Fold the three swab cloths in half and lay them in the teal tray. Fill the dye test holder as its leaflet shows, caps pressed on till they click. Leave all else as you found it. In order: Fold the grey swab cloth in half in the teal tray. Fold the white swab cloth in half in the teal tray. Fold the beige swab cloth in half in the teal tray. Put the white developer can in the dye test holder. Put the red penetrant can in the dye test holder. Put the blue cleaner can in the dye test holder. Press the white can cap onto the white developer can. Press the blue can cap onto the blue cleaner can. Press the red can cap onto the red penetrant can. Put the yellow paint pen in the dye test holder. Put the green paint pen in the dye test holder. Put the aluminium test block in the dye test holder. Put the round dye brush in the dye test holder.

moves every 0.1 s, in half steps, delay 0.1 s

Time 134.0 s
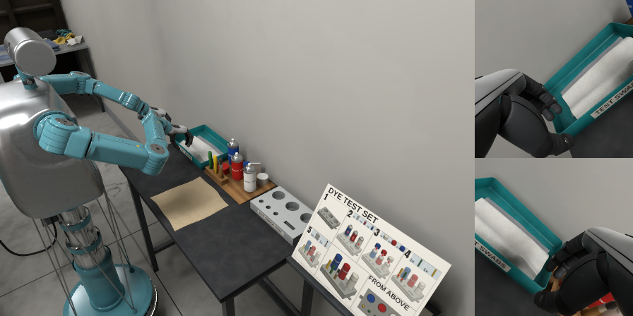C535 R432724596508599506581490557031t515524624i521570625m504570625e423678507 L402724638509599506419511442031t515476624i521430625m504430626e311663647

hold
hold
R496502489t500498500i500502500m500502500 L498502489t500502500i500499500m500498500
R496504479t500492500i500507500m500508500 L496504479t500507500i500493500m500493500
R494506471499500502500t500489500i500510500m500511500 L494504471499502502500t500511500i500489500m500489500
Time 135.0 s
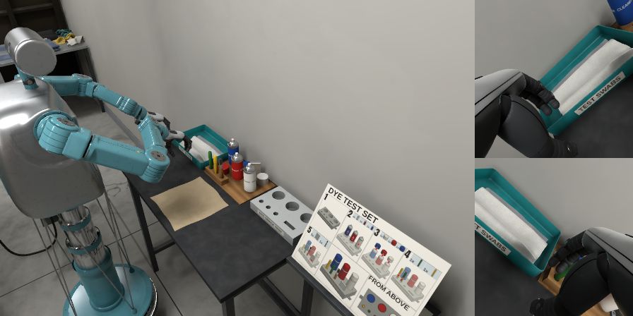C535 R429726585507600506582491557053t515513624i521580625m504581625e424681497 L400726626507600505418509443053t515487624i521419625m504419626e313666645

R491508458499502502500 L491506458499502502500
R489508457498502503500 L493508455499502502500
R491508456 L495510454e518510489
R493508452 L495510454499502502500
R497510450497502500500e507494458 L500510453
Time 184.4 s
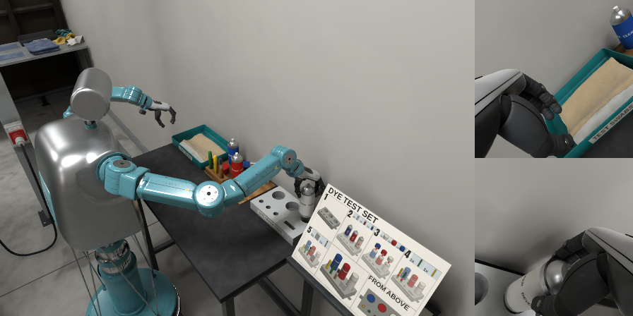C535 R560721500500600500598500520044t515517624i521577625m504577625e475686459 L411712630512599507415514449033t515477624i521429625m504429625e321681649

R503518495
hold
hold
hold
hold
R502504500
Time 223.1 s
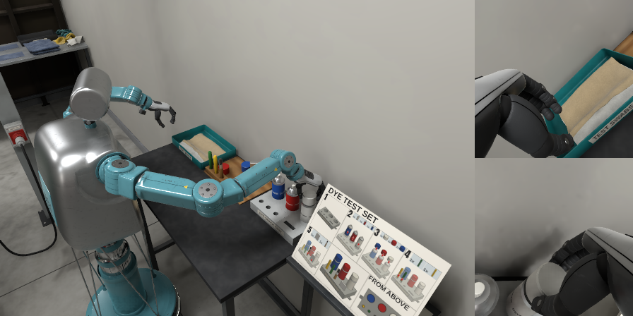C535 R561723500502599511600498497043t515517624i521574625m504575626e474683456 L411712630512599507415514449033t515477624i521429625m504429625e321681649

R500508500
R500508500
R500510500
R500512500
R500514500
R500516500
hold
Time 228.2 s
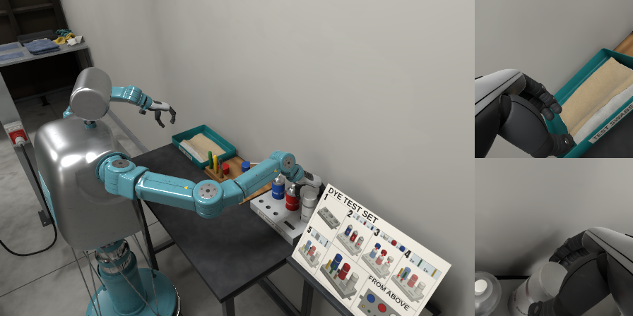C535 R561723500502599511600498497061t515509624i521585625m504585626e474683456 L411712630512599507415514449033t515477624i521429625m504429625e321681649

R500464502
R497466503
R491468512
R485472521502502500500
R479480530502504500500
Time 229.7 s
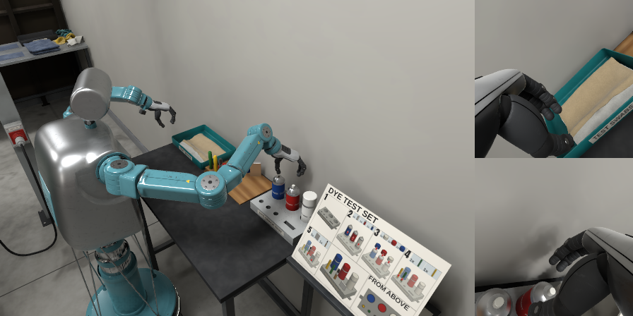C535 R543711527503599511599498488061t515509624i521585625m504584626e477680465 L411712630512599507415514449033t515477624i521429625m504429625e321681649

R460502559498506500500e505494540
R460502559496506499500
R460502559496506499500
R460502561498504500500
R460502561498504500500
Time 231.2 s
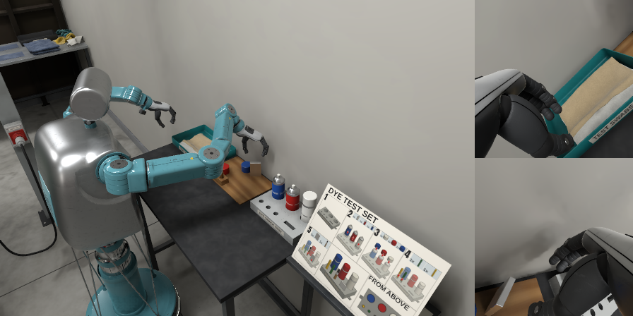C535 R512720575505600506597496474061t515509624i521585625m504584626e471683508 L411712630512599507415514449033t515477624i521429625m504429625e321681649

R469518555500502500500
R472520553500504500500
R475528546e471502547
R482536535
R492544525
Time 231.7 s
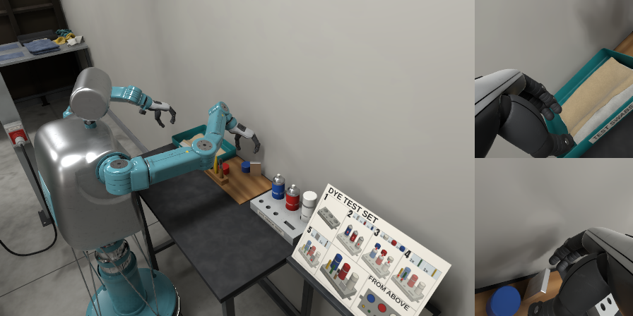C535 R505727588505600505596496472061t515509624i521585625m504584626e463685522 L411712630512599507415514449033t515477624i521429625m504429625e321681649

R498552516
R499552512
R500552508
R501548504
R502546500
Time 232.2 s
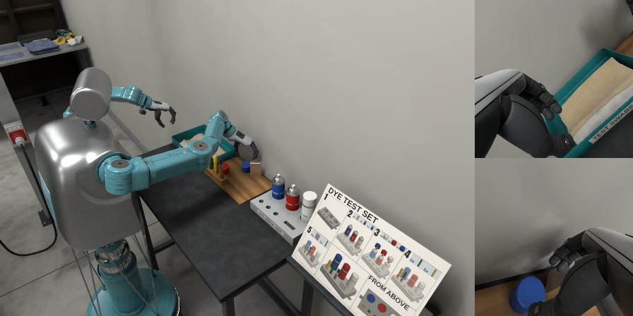C535 R504740592505600505596497472061t515509624i521585625m504584626e459691525 L411712630512599507415514449033t515477624i521429625m504429625e321681649

R500542500
R498542500
R500536500
R500532500
R500518500
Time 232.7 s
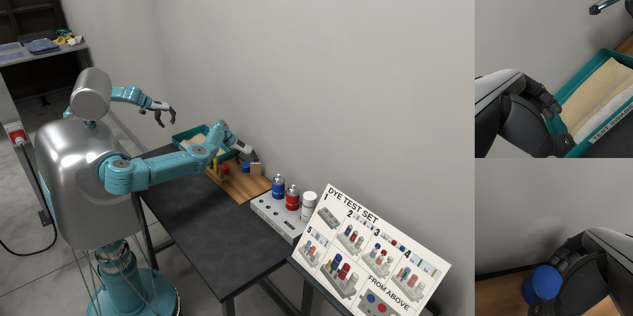C535 R504751592505600505596496472061t515509624i521585625m504584626e457696526 L411712630512599507415514449033t515477624i521429625m504429625e321681649

hold
hold
Rt500503500i500497500m500497499
Rt500505500i500495500m500495499
Rt500505500i500495500m500495500
Rt500505500i500495500m500495500
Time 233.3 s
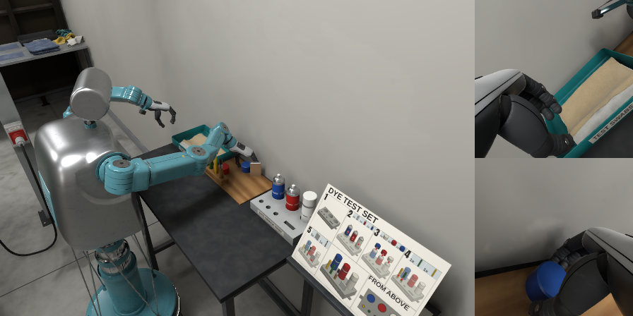C535 R504753592505600505596496472053t515513624i521580625m505580625e456696526 L411712630512599507415514449033t515477624i521429625m504429625e321681649

Rt500504500i500495500m500495500
Rt500504500i500495500m500495500
Rt500499500i500499500m500499500
Rt500512499i500494499m500498499
Rt501524495i499486497m500494498
Rt503534491i499480495m500490497
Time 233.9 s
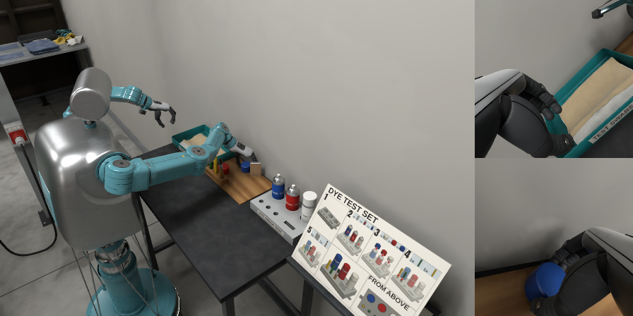C535 R504752592505600505596496472044t515517624i521576625m504576625e456696526 L411712630512599507415514449033t515477624i521429625m504429625e321681649

Rt503531491i499480495
Rt503532491i500477494m500487497
hold
hold
Ri499479495
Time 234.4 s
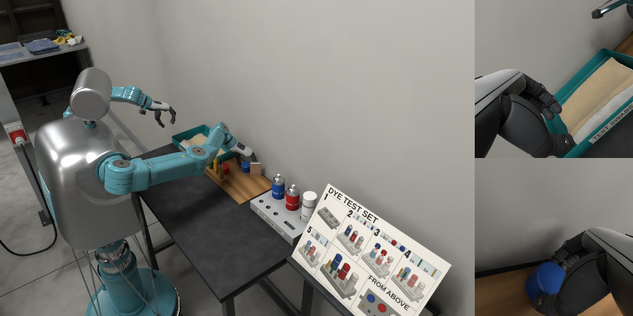C535 R504752592505600505596496472041t515519624i522574625m504574625e456696526 L411712630512599507415514449033t515477624i521429625m504429625e321681649

R500498500
R500486500
R500472500
R500462500
R500456500e513472499
R500450498
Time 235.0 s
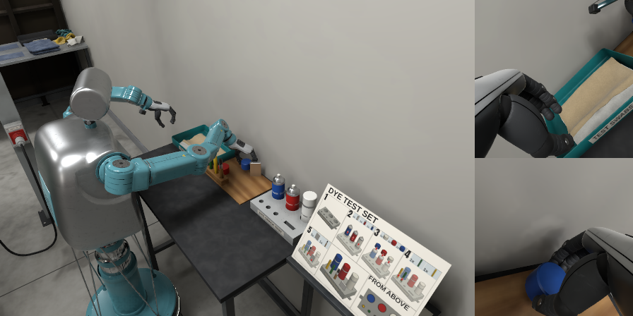C535 R504746592505600506596496472041t515519624i522574625m504574625e459693526 L411712630512599507415514449033t515477624i521429625m504429625e321681649

R500446498
R501444496
R500442492
R500440490
R501438486
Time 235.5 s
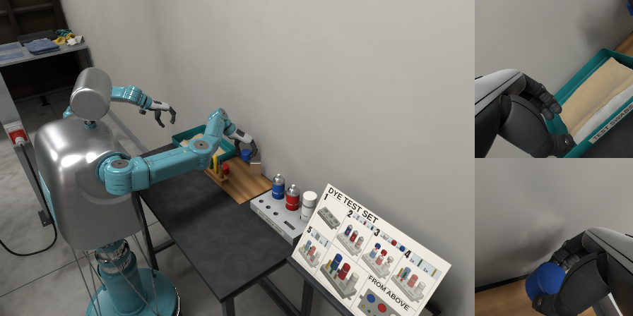C535 R504731591506600506596496472041t515519624i522574625m504574625e462686523 L411712630512599507415514449033t515477624i521429625m504429625e321681649

R508444475
R516454465500498500500
R525464452500494500500
R531474445500492502500
R536478440498492502500e532486440
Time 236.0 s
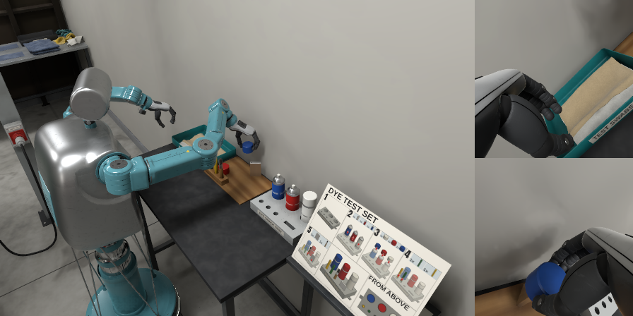C535 R508719582506600506597496475041t515519624i522574625m504574625e470682512 L411712630512599507415514449033t515477624i521429625m504429625e321681649

R536478439498494500500
R535476438500492500500
R535476438500492502500
R536478439500492500500
R536480439500492500500
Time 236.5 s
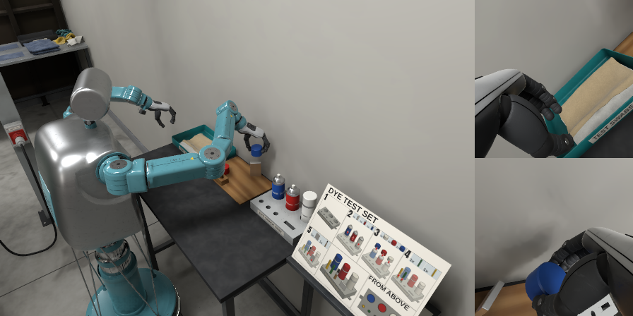C535 R518712565505600506598496482040t515519624i522574625m504574625e476679495 L411712630512599507415514449033t515477624i521429625m504429625e321681649

R536484439500492500500
R534488440500492500500
R534492442500490502500e505494442
R533494444500488500500e503492441
R533496446500490500500
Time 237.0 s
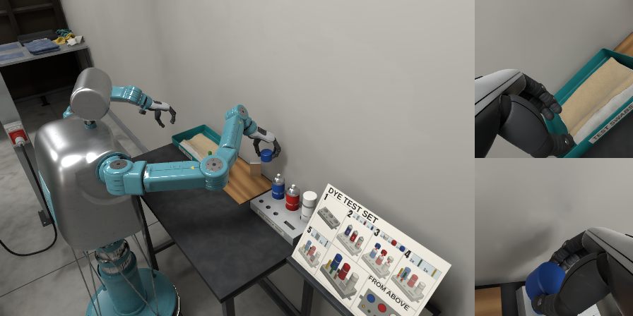C535 R527709549504600506599497490040t515519624i522574625m504574625e478678479 L411712630512599507415514449033t515477624i521429625m504429625e320681649

R530502447500492500500
R529510455500494500500
R525518463500496500500
R519526469500498500500
R515534479
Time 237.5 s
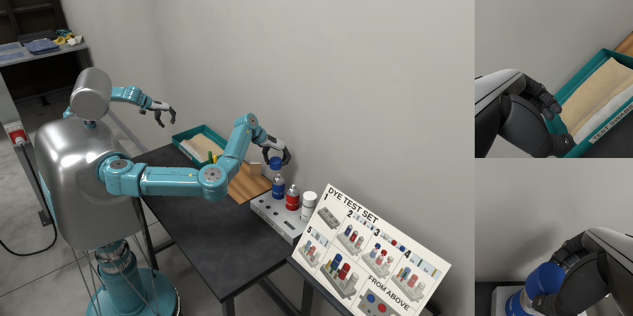C535 R534711537504600506600497497040t515519624i522574625m504574625e477680469 L411712630512599507415514449033t515477624i521429625m504429625e321681649

R509536488
R503534495
R500520500
R500508500
hold
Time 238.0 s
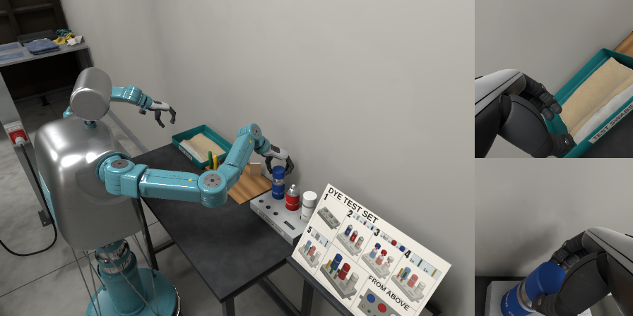C535 R536719535504600506600496497042t515518624i522575625m504575625e477683467 L411712630512599507415514449033t515477624i521429625m504429625e321681649

hold
R500504500
R500508500502500500500t504533490i498478494m501489497
R500512500
R500512498
R500512500
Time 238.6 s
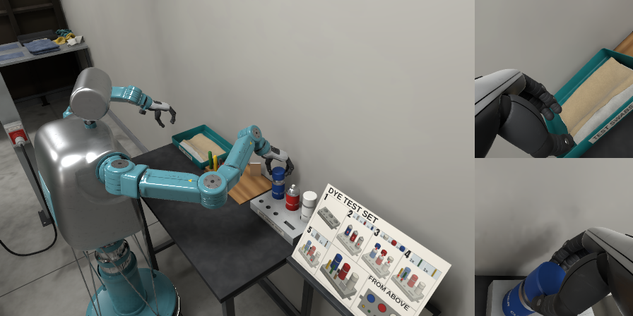C535 R536721535504600507600497497043t516517624i520575625m504575625e477684467 L411712630512599507415514449033t515477624i521429625m504429625e321681649

R500512500
R500510500
R500508500
R500506500
R498506500
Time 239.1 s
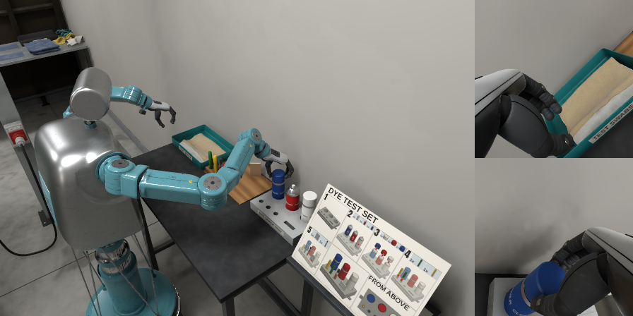C535 R536723534504600507600496497043t516517624i520575625m504575625e476685466 L411712630512599507415514449033t515477624i521429625m504429625e321681649

R498508500
R500512500
R500514502t501534490
R500514502
hold
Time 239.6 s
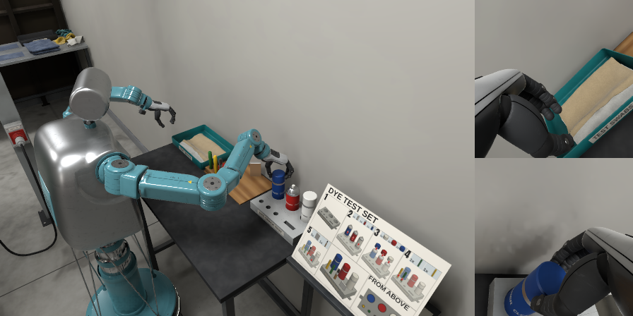C535 R536723534504600508600496496043t516517624i520575625m504575625e476685466 L410712630512599507415514449033t515477624i521429625m504429625e321681649

hold
R498510500
R498504500
R500500500
R500498502
R500494502
R500492500
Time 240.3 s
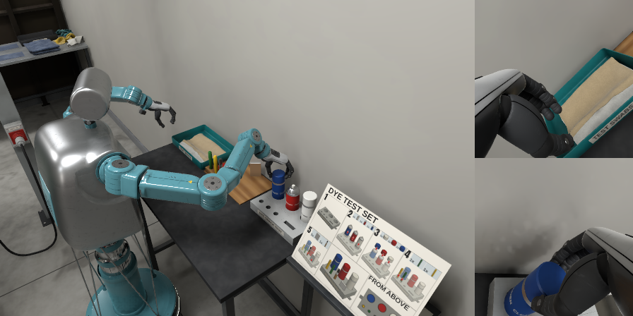C535 R536723535504600507600497497043t515517624i520575625m504575625e476685467 L411712630512599507415514449033t515477624i521429625m504429625e321681649

hold
hold
R500498500
hold
hold
R500494500
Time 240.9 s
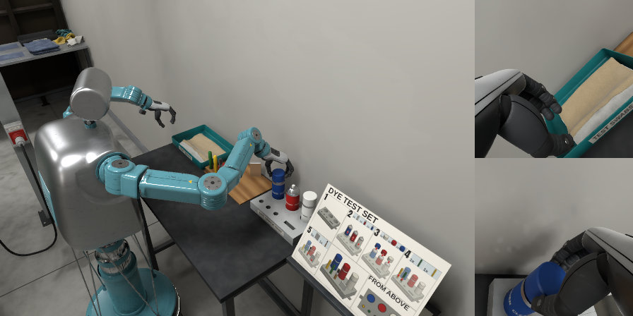C535 R536722534504600507600497497043t515517624i520575625m504575625e476685467 L411712630512599507415514449033t515477624i521429625m504429625e321681649

R500488498
R500488500
R500492500
R500500500
R500508500e500496498
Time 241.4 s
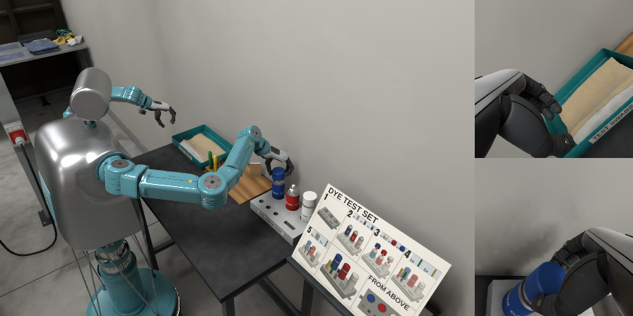C535 R536720534504600507600497497043t515517624i520575625m504575625e477684467 L411712630512599507415514449033t515477624i521429625m504429625e321681649

R500514500
R500514500
R500514500
R500512500
R500510500
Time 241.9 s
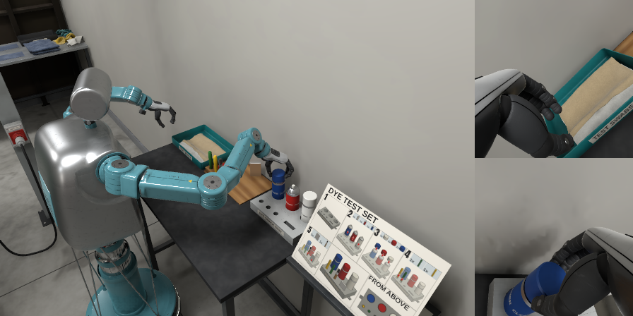C535 R536723534504600507600497497043t515517624i520575625m504575625e477685466 L411712630512599507415514449033t515477624i521429625m504429625e321681649

R500510500
R500512500
R500516500t501533490
R500520500
R500522500
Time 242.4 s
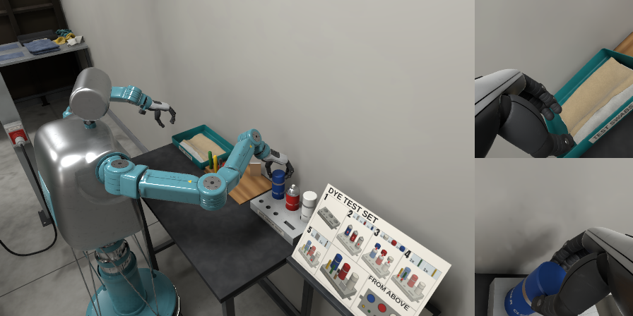C535 R536724534504600508600496497043t515517624i520575625m504575625e476685466 L410712630512599507415514449033t515477624i521429625m504429625e321681649

hold
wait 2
R500512500
R500506500
R500500500
R498496500
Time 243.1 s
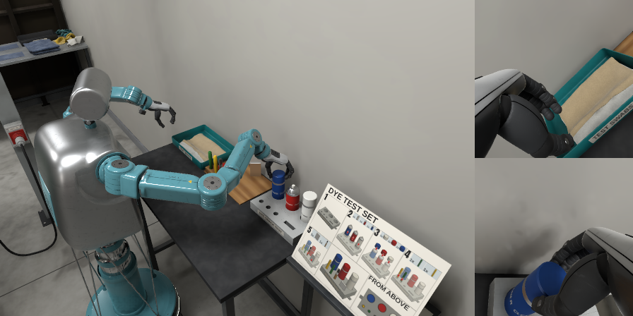C535 R536724534504600507600497496043t515517624i520575625m504575625e477685466 L411712630512599507415514449033t515477624i521429625m504429625e321681649

R498494500
R500490500
hold
hold
R500498500
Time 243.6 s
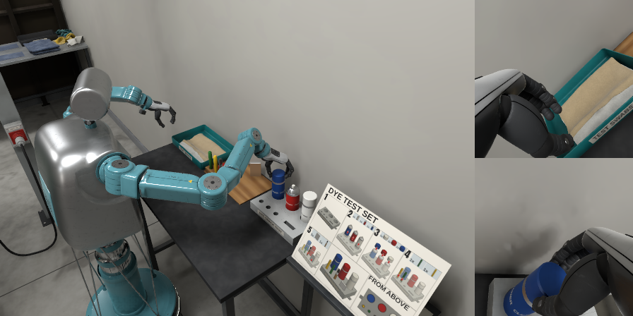C535 R536722534504600507600497497043t514517624i520575625m504575625e477684466 L411712630512599507415514449033t515477624i521429625m504429625e321681649

hold
hold
R500502500
R500504500
R500506500
hold
hold
R500500500
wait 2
Rt502518497i500489498m500494499
Rt499500500i500499500m500499500
Rt500499500i500501500m500501500
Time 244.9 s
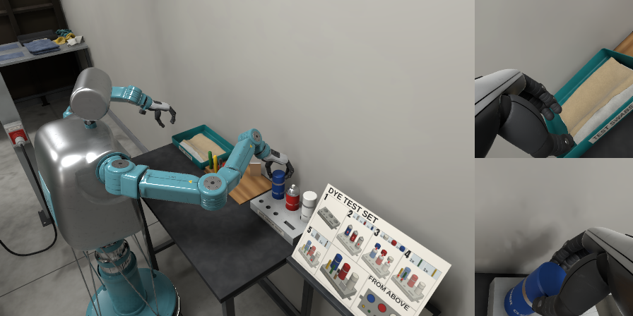C535 R536723534504600507600497497045t514516624i521576625m504575625e476685466 L411712630512599507415514449033t515477624i521429625m504429625e321681649

Rt500499500i500502500m500502500
Rt500499500i500502500m500502500
Rt500498500i500502500m500503500
Rt500493500i500509500m500508500
Rt501493500i500509500
Rt501495500i500506500
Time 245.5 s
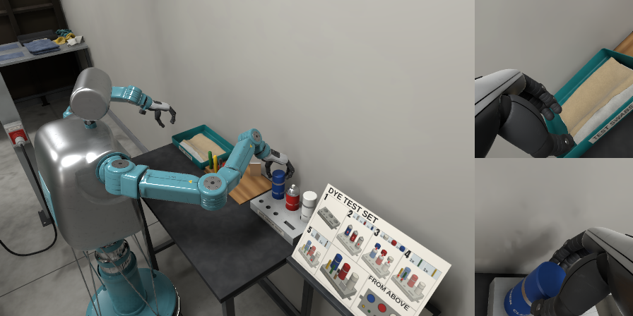C535 R536723534504600507600497497057t514510624i521583626m504582626e476685466 L411712630512599507415514449033t515477624i521429625m504429625e321681649

Rt501499500i500501500
hold
hold
R500484500
R500468500
R497462503500498500500
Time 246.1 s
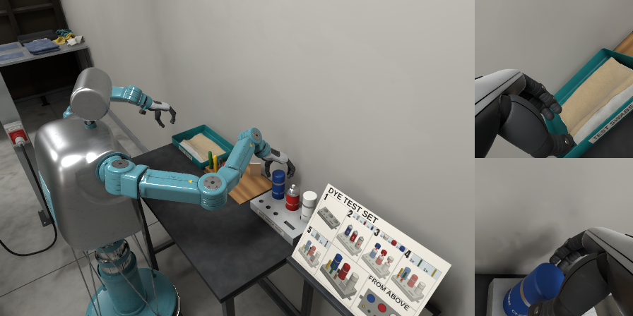C535 R536720534504600507600496497063t515508624i521586625m504585625e477684466 L411712630512599507415514449033t515477624i521429625m504429625e321681649

R493466505500496500500
R485472511500490500500
R478480516500486500500
R473486521500482500500
R468490524502480500500e499492494
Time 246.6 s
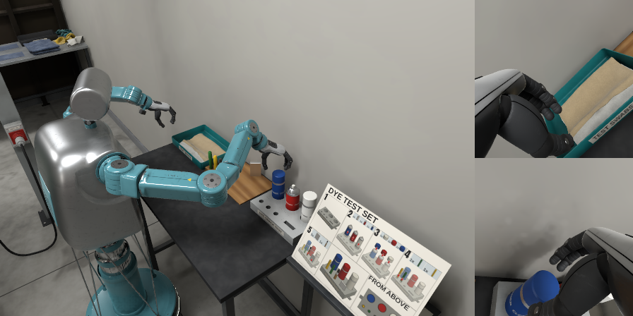C535 R532713538503600508600496507063t515508624i521586625m504585625e477682466 L411712630512599507415514449033t515477624i521429625m504429625e321681649

R466494525502478500500
R468494525502476500500
R472498524500474502500
R477500521500474502500
R477500521502474502500
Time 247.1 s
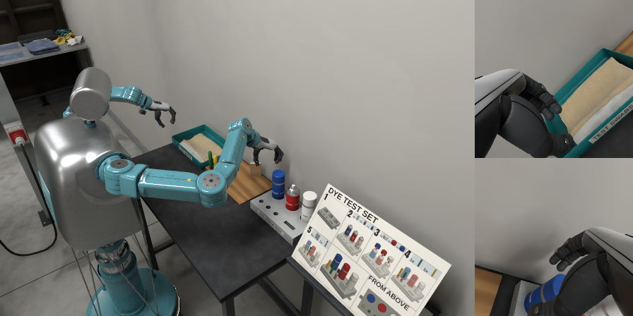C535 R524712544501600509596497529063t515508624i521586625m504585625e477681465 L411712630512599507415514449033t515477624i521429625m504429625e321681649

R477502519502474502500
R479502522502472502500
R479502522502472502500
R476502523502472502500
R476502523500470502500
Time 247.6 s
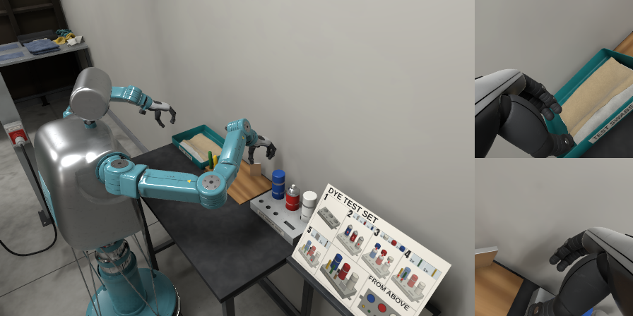C535 R517713550496599509585498552063t515508624i521586625m504585625e476682465 L411712630512599507415514449033t515477624i521429625m504429625e321681649

R476502523500470502500
R476504523502470502500
R476504525502468502500
R476502525501468504500
R474502525501468504500e503496513
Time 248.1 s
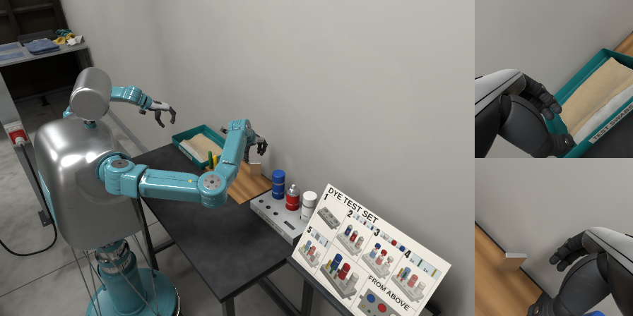C535 R511713557492599508566500575063t515508624i521586625m504585625e477683468 L411712630512599507415514449033t515477624i521429625m504429625e321681649

R474502523500468502500
R474502525500468500500
R475502527502468502500
R476504525501468504500
R474502525502468502500
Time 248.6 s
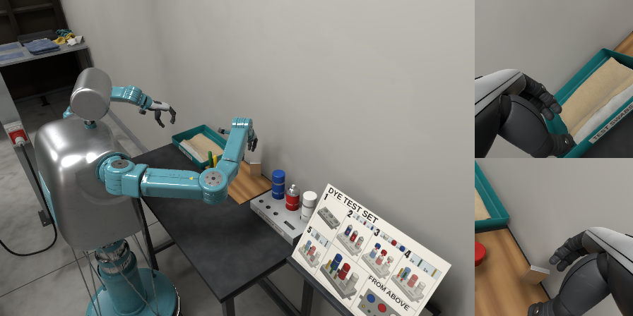C535 R504714564487599505541500591063t515508624i521586625m504585625e477684473 L411712630512599507415514449033t515477624i521429625m504429625e321681649

R474502525502470502500
R474502525500470502500
R473506527500468502500
R473510529500468502500
R471516530500470502500
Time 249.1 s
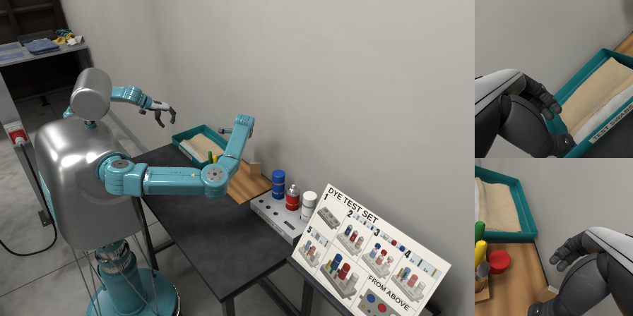C535 R496715571485599501513501599063t515508624i521586625m504585625e477685481 L411712630512599507415514449033t515477624i521429625m504429625e321681649

R470520534500470502500
R470524534500470502500
R470522534502470502500
R470522532500470502500
R470522532500472502500
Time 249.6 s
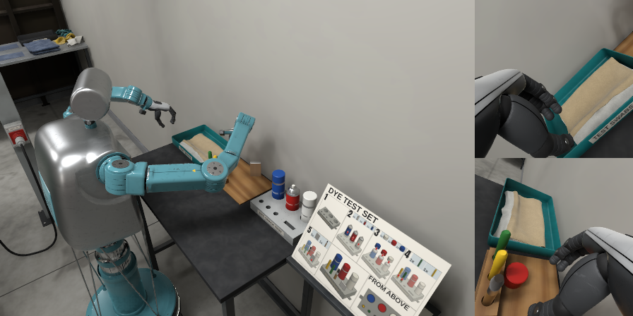C535 R488721579483598497484501599063t515508624i521586625m504585625e475688494 L411712630512599507415514449033t515477624i521429625m504429625e321681649

R470522532500472502500
R472520533500474502500
R473520531500474502500
R475522527500476500500
R479530522500480500500
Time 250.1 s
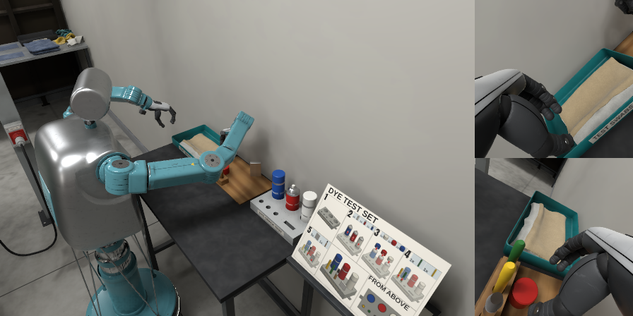C535 R481727587483598492461500592063t515508624i521586625m504585625e471689507 L411712630512599507415514449033t515477624i521429625m504429625e321681649

R484542515500484500500
R490550508500490500500
R493554505500492500500
R495554503e490516510
R496552501500498500500e493516505
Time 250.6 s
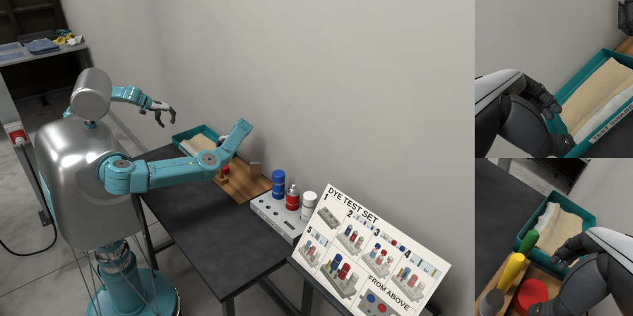C535 R478740590483598490452500587063t515508624i521586625m504585625e467694513 L411712630512599507415514449033t515477624i521429625m504429625e321681649

R498548500
R498546498
R498542498
R498536498
R498522500
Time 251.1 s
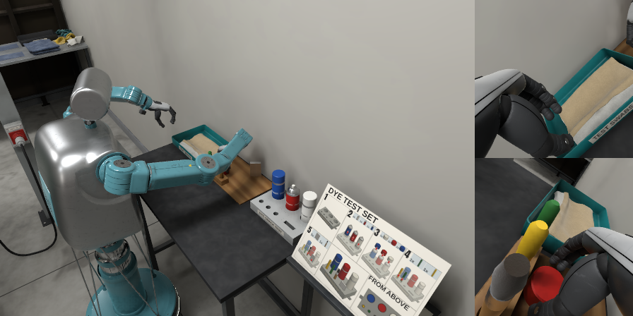C535 R477752589483598490451500587063t515508624i521586625m504585625e465699513 L411712630512599507415514449033t515477624i521429625m504429625e321681649

hold
R500500500
hold
Rt500504500i500498500m500497500
Rt500506500i500496500m500495500
Ri500495500m500495500
Rt500505500i500495500m500495500
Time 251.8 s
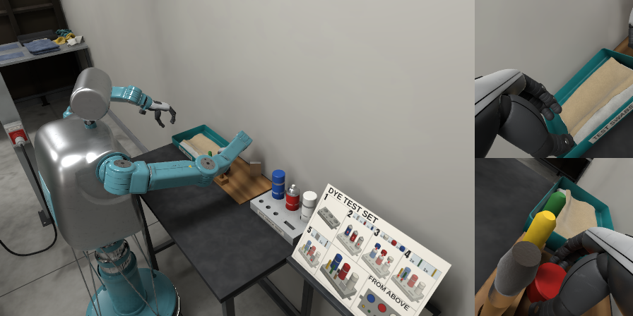C535 R477753589483598490451500587056t515512624i521583625m504582625e465699513 L411712630512599507415514449033t515477624i521429625m504429625e321681649

Rt500504500i500495500m500495500
Rt500504500i500495500m500495500
Rt500504500i500495500m500495500
Rt500499500i500495500m500500499
Rt500499500i500499500m500499500
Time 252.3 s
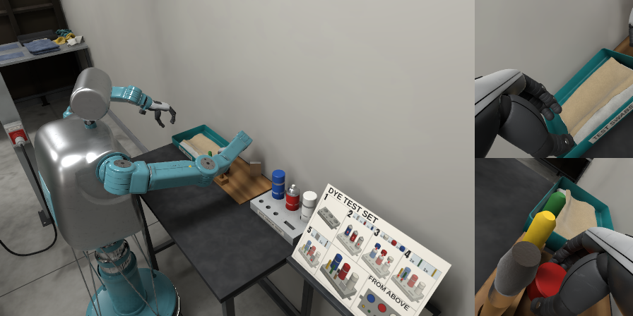C535 R477753589483598490451500587046t515515624i521576626m504576626e465699513 L411712630512599507415514449033t515477624i521429625m504429625e321681649

Rt501513499i500493499m500495499
Rt502526495i500486497m500491498
Rt503535491i500480495m500488497
Rt502532491
Rt502532490i499478494m501486496
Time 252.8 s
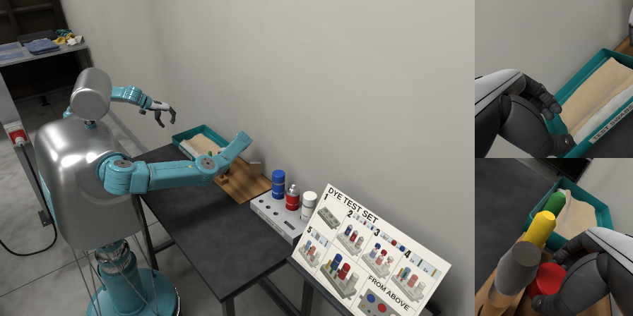C535 R477753589483598490451500587040t516519624i521574625m504575625e465699513 L411712630512599507415514449033t515477624i521429625m504429625e321681649

Rt502531491
Rm501486496
hold
R500498500
R502484500
R503468503
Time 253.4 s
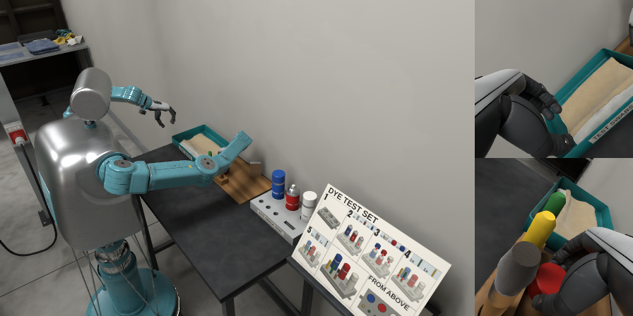C535 R477752589483598490451500587040t516519624i521573625m504574625e465699513 L411712630512599507415514449033t515477624i521429625m504429625e321681649

R503458503
R504454501
R504450501500502500500
R506446499
R509444498500504500500
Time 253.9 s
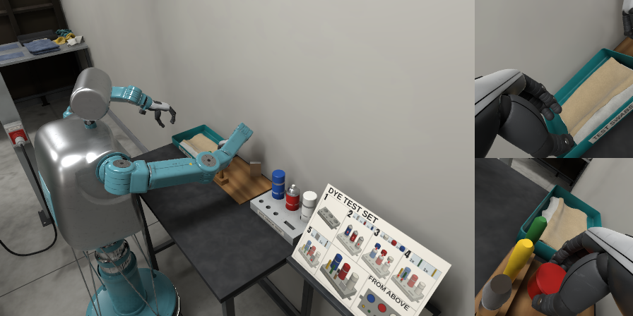C535 R478740590484598491452500588040t516519624i521573625m504574625e467693513 L411712630512599507415514449033t515477624i521429625m504429625e321681649

R511440498500508500500
R511438496500508500500e513466489
R512440492500510500500
R518448486500514502500
R523460479500520502500
